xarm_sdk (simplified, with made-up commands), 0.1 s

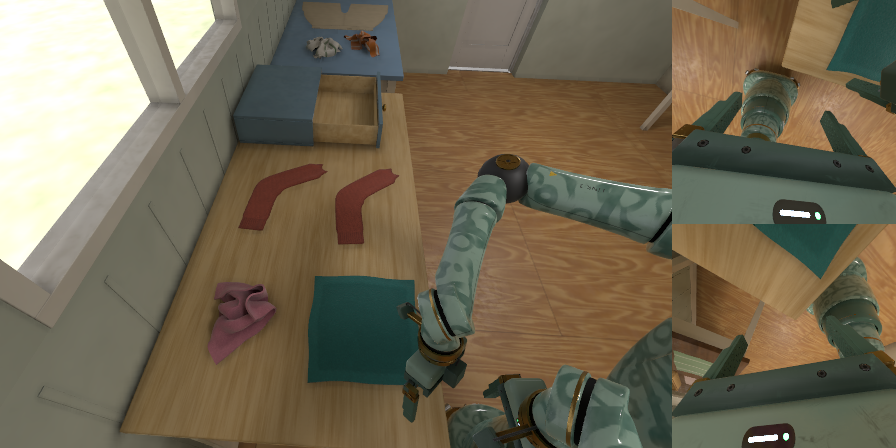R 432 -124 164, -6 30 -95, -74 -65 -16, 110. L 346 -47 222, 0 0 -100, 0 -100 0, 110. Base. Camera 617 15 813, -2 -63 -77, -100 0 2
right.set_servo_cartesian([432.4, -124.5, 163.6, -170.4, 15.2, -46.2])
right.set_gripper_position(850)
left.set_servo_cartesian([345.6, -46.7, 222.1, -180.0, 0.0, 0.0])
left.set_gripper_position(850)
base.move(0.0, 0.0, 0.0)

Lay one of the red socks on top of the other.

right.set_servo_cartesian([439.9, -154.6, 163.8, -175.6, 7.9, -45.4])
left.set_servo_cartesian([345.2, -46.6, 222.3, -180.0, 0.0, 0.0])
